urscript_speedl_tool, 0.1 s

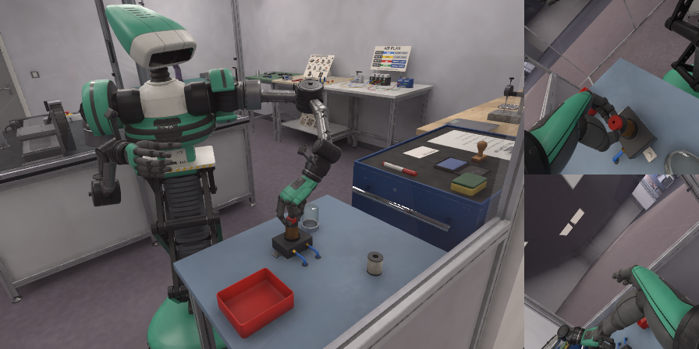R -243 259 750, 100 4 4, 4 -8 -100, 96, tips 15 -12 123, 21 106 124, 4 106 125, -13 107 122, -28 104 102. L 52 509 798, -1 100 0, 91 1 41, 19, tips 15 -30 124, 23 -67 125, 5 -61 124, -10 -41 57, -22 -41 51. Base. Camera 611, -3 41 91, 100 7 0

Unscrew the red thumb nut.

speedl(in_tool([0.000, 0.000, 0.000, 0.00, 0.00, 0.00]), a=5) # right
rq_move(0) # right
set_thumb([0.000, 0.000, 0.000]) # right
set_index([0.000, 0.000, 0.000]) # right
set_middle([0.000, 0.000, 0.000]) # right
set_ring([0.000, 0.000, 0.000]) # right
set_little([0.000, 0.000, 0.000]) # right
speedl(in_tool([-0.004, 0.003, -0.001, -0.05, 0.05, -1.62]), a=5) # left
rq_move(244) # left
set_thumb([0.000, 0.000, 0.000]) # left
set_index([0.000, 0.000, 0.000]) # left
set_middle([0.000, 0.000, 0.000]) # left
set_ring([0.000, 0.000, 0.000]) # left
set_little([0.000, 0.000, 0.000]) # left
set_base([0.000, 0.000, 0.00])
